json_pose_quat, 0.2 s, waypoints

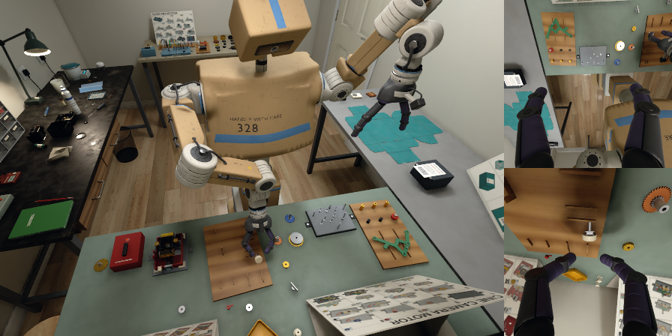R 402 -84 82, 45 -5 -89, -5 99 -9, 37, tips 0 -27 146, 0 27 147. L 298 284 477, 0 0 -100, 0 -100 0, 126, tips 0 75 146, 0 -74 147. Base. Camera 773 -179 888, -69 13 -71, 20 98 -1
{"right": {"position": [0.402, -0.084, 0.082], "rotation": [0.229, -0.037, 0.972, -0.036], "gripper": 0.037, "thumb": [0.000, -0.027, 0.146], "index": [0.000, 0.027, 0.147]}, "left": {"position": [0.298, 0.284, 0.477], "rotation": [0.001, 1.000, 0.000, -0.001], "gripper": 0.126, "thumb": [0.000, 0.075, 0.146], "index": [0.000, -0.074, 0.147]}, "base": [0.000, 0.000, 0.000]}

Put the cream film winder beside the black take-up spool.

{"right": {"position": [0.402, -0.084, 0.076], "index": [0.000, 0.027, 0.146]}, "left": {"position": [0.298, 0.285, 0.477]}}
